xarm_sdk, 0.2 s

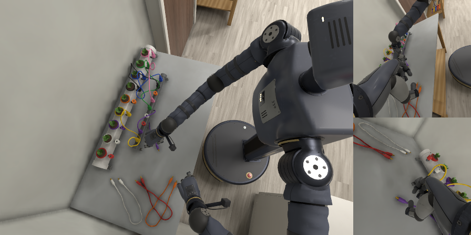R 576 69 55, 0 0 -100, 93 36 0, 11, tips 18 29 106, 18 65 108, 6 44 74, -10 40 66, -21 39 59. L 378 279 221, 0 0 -100, -35 94 0, 10, tips 18 -29 107, 18 -65 108, 6 -43 74, -10 -41 66, -21 -39 60. Base. Camera 396 277 1106, 6 -33 -94, -100 -3 -5
right.set_servo_cartesian([575.8, 69.0, 55.1, -180.0, -0.1, 111.0])
right.set_gripper_position(98)
right.move_thumb(17.8, 28.6, 106.1)
right.move_index(17.8, 65.4, 107.9)
right.move_middle(6.5, 44.1, 74.1)
right.move_ring(-9.6, 39.8, 66.3)
right.move_little(-21.3, 38.7, 59.2)
left.set_servo_cartesian([377.8, 278.6, 220.7, 179.9, -0.1, -159.8])
left.set_gripper_position(93)
left.move_thumb(17.8, -28.9, 107.0)
left.move_index(17.8, -65.4, 108.0)
left.move_middle(6.1, -43.4, 73.9)
left.move_ring(-9.6, -40.6, 65.8)
left.move_little(-21.1, -39.1, 59.5)
base.move(0.0, 0.0, 0.0)

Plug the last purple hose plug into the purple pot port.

right.set_servo_cartesian([572.9, 68.2, 31.9, -180.0, -0.1, 113.5])
right.set_gripper_position(99)
right.move_thumb(17.7, 28.5, 106.1)
right.move_middle(6.5, 44.1, 74.2)
right.move_ring(-9.6, 39.8, 66.5)
right.move_little(-21.1, 38.7, 59.3)
left.set_servo_cartesian([377.7, 278.4, 220.7, 179.9, -0.1, -159.8])
left.set_gripper_position(91)
left.move_thumb(17.9, -28.7, 107.0)
left.move_middle(5.8, -43.5, 73.3)
left.move_ring(-9.6, -40.6, 65.6)
left.move_little(-20.5, -39.6, 58.7)
